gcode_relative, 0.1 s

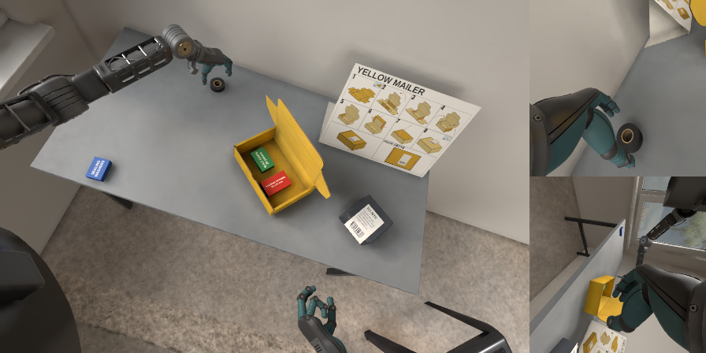R 494 -372 187, 80 39 -47, -44 90 0, 35, tips 15 22 124, 24 72 125, 6 72 125, -10 40 66. L 719 390 60, 3 -1 -100, -99 13 -4, 82, tips 15 2 125, 23 -95 126, 6 -95 125, -10 -40 66. Base. Camera 336 -186 913, 31 18 -93, 78 -62 14

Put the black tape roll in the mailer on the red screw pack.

T1 G91 G1 X0.0 Y0.0 Z0.0 A0.0 B0.0 C0.0 S34.9
T2 G91 G1 X0.0 Y-0.6 Z-6.0 A0.0 B0.0 C0.0 S82.5
T2 M100 (middle) 0.0 1.2 0.0
